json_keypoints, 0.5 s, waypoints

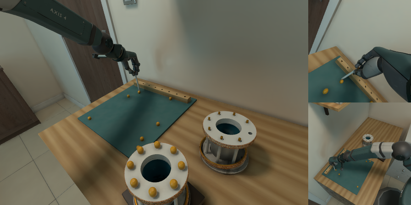R 727 282 126, 17 7 -98, 91 36 19, 0, tips 15 40 124, 21 59 125, 4 49 126. Base. Camera 403 -362 425, 44 70 -57, 79 -61 -13
{"arm": {"points": [706.2, 273.4, 243.9, 717.8, 278.4, 124.2, 736.1, 285.6, 128.0], "thumb": [15.4, 40.1, 123.8], "index": [21.0, 58.9, 125.5], "middle": [4.1, 48.8, 125.6]}, "base": [0.0, 0.0, 0.000]}

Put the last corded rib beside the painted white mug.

{"arm": {"points": [723.7, 226.5, 289.5, 735.7, 231.5, 169.8, 754.5, 237.3, 173.6], "thumb": [15.4, 40.6, 124.3], "index": [21.0, 58.9, 125.0], "middle": [4.2, 48.5, 125.5]}, "base": [0.1, 0.0, 0.000]}
